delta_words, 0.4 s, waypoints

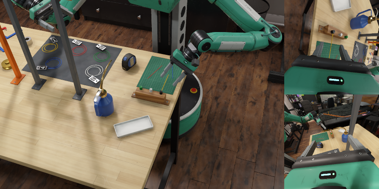R -373 812 1175, 83 27 -50, -50 -5 -86, 110. L 69 1020 1025, -63 73 -28, -78 -56 28, 55. Camera 1096, -3 74 68, 100 5 0

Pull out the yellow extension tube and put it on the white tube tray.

R right 0 tipaway 0 L left 17 down 17 near 11 tipaway 0 close 43
